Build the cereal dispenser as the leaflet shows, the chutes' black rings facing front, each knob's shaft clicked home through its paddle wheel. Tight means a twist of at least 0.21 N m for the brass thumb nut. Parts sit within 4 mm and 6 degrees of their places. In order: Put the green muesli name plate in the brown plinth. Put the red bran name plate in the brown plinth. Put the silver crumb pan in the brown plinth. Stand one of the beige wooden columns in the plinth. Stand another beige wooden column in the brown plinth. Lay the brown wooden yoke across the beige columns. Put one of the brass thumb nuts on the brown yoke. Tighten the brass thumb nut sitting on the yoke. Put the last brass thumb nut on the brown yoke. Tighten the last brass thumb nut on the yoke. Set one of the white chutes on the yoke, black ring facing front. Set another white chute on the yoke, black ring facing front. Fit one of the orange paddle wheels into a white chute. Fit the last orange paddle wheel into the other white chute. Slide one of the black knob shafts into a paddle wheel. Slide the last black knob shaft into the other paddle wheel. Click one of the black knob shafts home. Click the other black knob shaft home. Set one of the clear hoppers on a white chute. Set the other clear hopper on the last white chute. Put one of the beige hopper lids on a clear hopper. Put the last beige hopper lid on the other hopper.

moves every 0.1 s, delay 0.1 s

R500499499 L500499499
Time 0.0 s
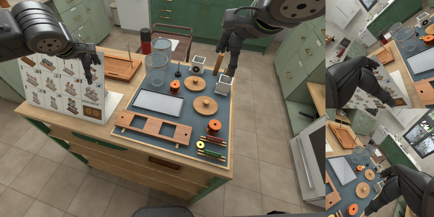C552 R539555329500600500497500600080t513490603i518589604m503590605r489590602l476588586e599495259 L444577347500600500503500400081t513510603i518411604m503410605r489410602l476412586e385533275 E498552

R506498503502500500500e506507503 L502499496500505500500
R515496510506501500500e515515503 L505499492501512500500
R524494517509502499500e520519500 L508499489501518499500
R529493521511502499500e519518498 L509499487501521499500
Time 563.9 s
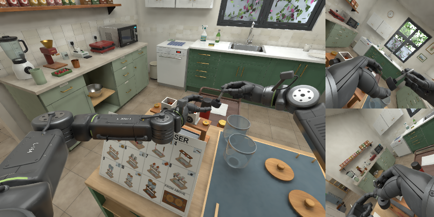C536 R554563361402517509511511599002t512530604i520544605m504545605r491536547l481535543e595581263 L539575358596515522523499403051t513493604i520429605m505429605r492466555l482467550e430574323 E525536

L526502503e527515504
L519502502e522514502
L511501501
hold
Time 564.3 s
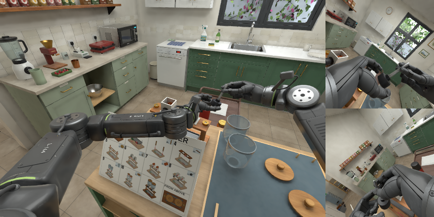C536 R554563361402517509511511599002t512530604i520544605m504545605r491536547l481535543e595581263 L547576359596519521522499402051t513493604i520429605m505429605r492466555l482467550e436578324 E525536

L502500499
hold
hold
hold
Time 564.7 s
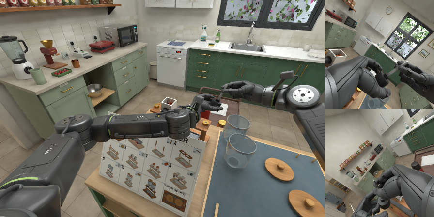C536 R554563361402517509511511599002t512530604i520544605m504545605r491536547l481535543e595581263 L548576360596519521522499402051t513493604i520429605m505429605r492466555l482467550e437578324 E525536

Lt500497500i500502500m500503500
Lt500495500i500505500m500505500
Lt500495500m500505500
Lt500495500i500505500m500505500
Lt500496500i500505500m500505500
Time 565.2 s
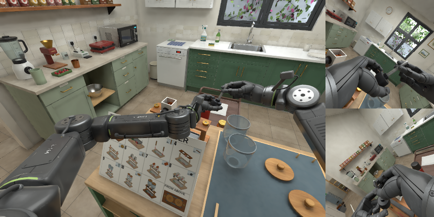C536 R554563361402517509511511599002t512530604i520544605m504545605r491536547l481535543e595581263 L548576360596519521522499402041t513487604i520434605m505434605r492466555l482467550e437578324 E525536

Lt500496500i500505500m500505500
Lt500496500i500505500m500505500
Lt500496500i500506500m500505500
Lt500501500i500501500m500505500
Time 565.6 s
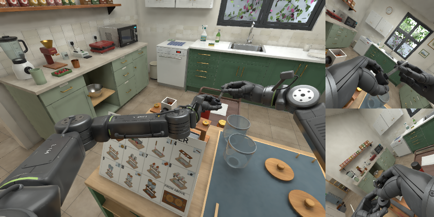C536 R554563361402517509511511599002t512530604i520544605m504545605r491536547l481535543e595581263 L548576360596519521522499402032t513484605i520439606m505440606r492466555l482467550e437578324 E525536

Lt500499500i500502500m500501500
Lt500486497i499507498m500505498r500500499l500500499
Lt502474493i498513497m500510496r500500497l501500498
Lt503467488i498517495m499515494
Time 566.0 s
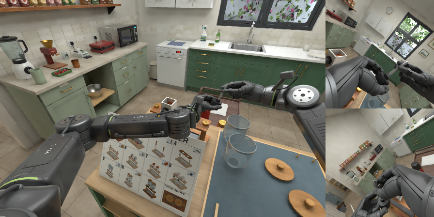C536 R554563361402517509511511599002t512530604i520544605m504545605r491536547l481535543e595581263 L548576360596519521522499402029t513483604i520440605m505442605r492466554l482467549e437578324 E525536

Lm499515494l501499498
Lt504468488i498518495m499516494r500500498l501500498
Lm500516493r500500498l500500498
Lr500500498l500500498
hold
Lr500500498l500500498
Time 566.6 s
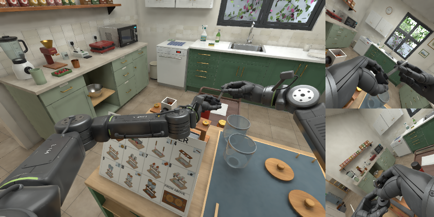C536 R554563361402517509511511599002t512530604i520544605m504545605r491536547l481535543e595581263 L548576360596519521522499402027t513482604i521441606m505443605r492467550l482467545e437578324 E525536

Rt500511496i498494498m500495498
Rt500504499i499498499m500498499
Rt500499500i500501500m500501500 Lm499515494r500499499l500499499
Rt500499500
Rt500498500i500502500m500502500
Rt500498500i500502500m500502500
Rt500495500i500507500m500507500r500499501l500499501 Lr500499499l500499499
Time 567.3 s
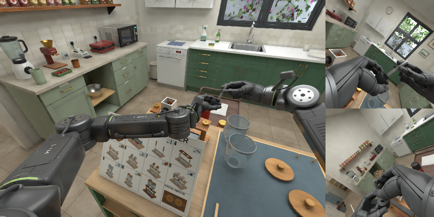C536 R554563361402517509511511599007t512528604i520546605m504548606r491536547l481535543e595581263 L548576360596519521522499402027t513482604i521441606m505443605r492466548l482466544e437578324 E525536

Rt500491500i500511500m500510500r501498503l500500502
Rt500494500i500510500r500499505l500499503
Rm501505500l501498505
Rr500500502 Lr499499499
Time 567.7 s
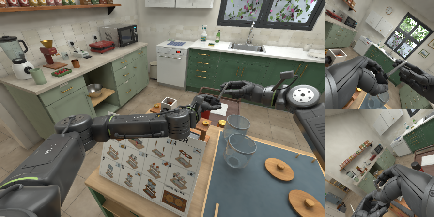C536 R554563361402517509511511599024t512520604i520557605m505557606r491534551l481534546e595581263 L548576360596519521522499402027t513482604i521441606m505443605r492465547l482465543e437578324 E525536

Rr500500502l500500501
Rl500500501
Rr500500502
R500498498l501499502
R503490499r500500502
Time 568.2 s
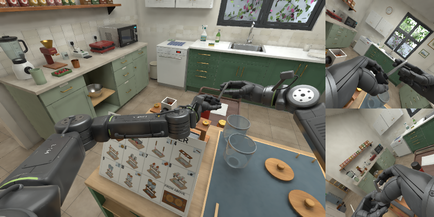C536 R554563361402517509511511599026t512520604i520558605m505559606r492534554l482533549e595581263 L548576360596519521522499402027t513482604i521441606m505443605r491464547l481465543e437578324 E525536

R507480500
R511469501
R513463502
R510470501
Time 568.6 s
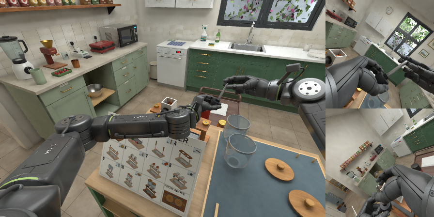C536 R557555362402517509511511599026t512520604i520558605m505559606r492534555l482532550e595576265 L548576360596519521522499402027t513482604i521441606m505443605r491464547l481465543e437578324 E525536

hold
hold
hold
hold
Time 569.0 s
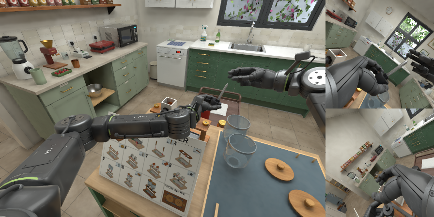C536 R558551362402517509511511599026t512520604i520558605m505559606r492534555l482532550e595573266 L548576360596519521522499402027t513482604i521441606m505443605r491464547l481465543e437578324 E525536

Lt505468487i497518494
hold
hold
hold
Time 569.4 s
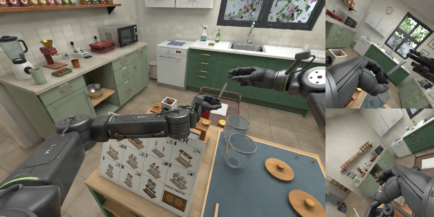C536 R558551362402517509511511599026t512520604i520558605m505559606r492534555l482532550e595573266 L548576360596519521522499402027t514482604i520441606m505443605r491464547l481465543e437578324 E525536

hold
hold
R513499487500502495500 L488497498495498506500t502468488i498519494m500514494e495495500
R527498476500504490500 L477494496491496511500e488485501
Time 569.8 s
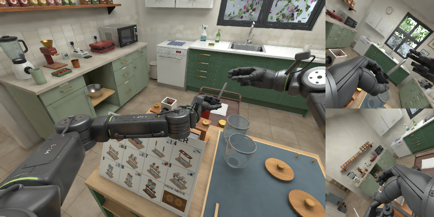C536 R559551362402518509511511599026t512520604i520558605m505559606r492534555l482532550e596573265 L547576360595520522523498403027t515482604i520441606m505443605r491464547l481465543e437578324 E525536

R538497467500506486500 L469492494487495515500
R542496464500507484500 L466491493486495517500
R543496463500507484500e533490465 L466493494485495518500
R543497464500507484500 L466495496485495519500
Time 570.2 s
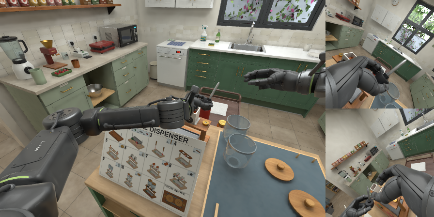C536 R572551352407533517520508598026t512520604i520558605m505559606r492534555l482532550e606571255 L537575359589539523529488405027t514482604i520441606m505443605r491464547l481465543e431570325 E525536

R543498464500507484500 L467499500485495519500t501468488e491469501
R543498465500507483500 L469503504485495519500e493468501
R543497464500507483500 L473511510485495519500e495467501
R543497464500507483500 L477519514486495520500
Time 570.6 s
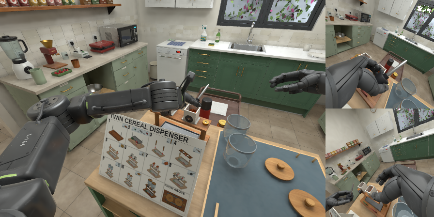C536 R586550341416549524530504595026t512520604i520558605m505559606r492534555l482532550e615568243 L527576360578560519538480409027t513482604i520441606m505443605r491464547l481465543e428560325 E525536

R543497464500507483500 L480524515486495520500
R543498464500507484500e512494478 L482527512485495519500e510475503
R543497465500508484500e514491466 L483527508485495518500e511471503
R542498465500508484500 L484526504484495517500e513467502
